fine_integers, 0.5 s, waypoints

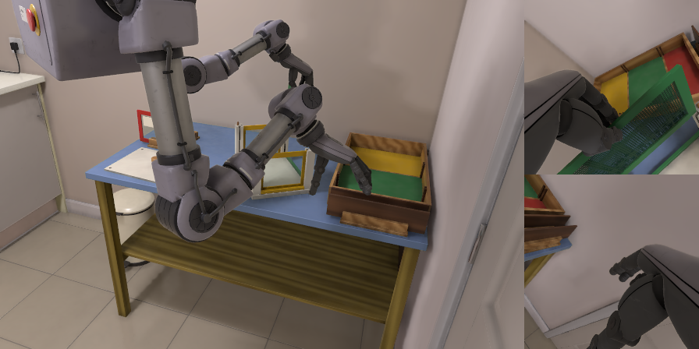R 420 -295 225, -2 -20 -98, 80 -59 11, 96, tips 15 -12 123, 26 105 124, 5 106 125, -16 106 122, -40 102 103. L 684 122 298, 8 1 -100, -83 55 -6, 0, tips 15 -41 123, 21 -55 126, 5 -53 125, -11 -50 121, -29 -50 109. Base. Camera -229 -807 673, 56 68 -46, 78 -62 4
42018,-29547,22501,26554,13196,-1538,9600,1503,-1206,12306,2592,10543,12444,500,10634,12532,-1610,10619,12174,-3972,10202,10318,68358,12161,29758,-14506,26961,-427,0,1518,-4083,12331,2112,-5506,12568,500,-5307,12456,-1103,-5016,12145,-2873,-5023,10919,0,0,0

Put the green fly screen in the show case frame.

42022,-29562,22508,26552,13196,-1538,9600,1499,-1201,12307,2591,10539,12445,500,10631,12533,-1610,10615,12175,-3972,10200,10320,68272,11780,27916,-14516,26979,-452,0,2018,-7383,10531,1911,-3189,11443,500,-4499,12050,-1016,-4372,11831,-2917,-5009,10920,-24,2,0
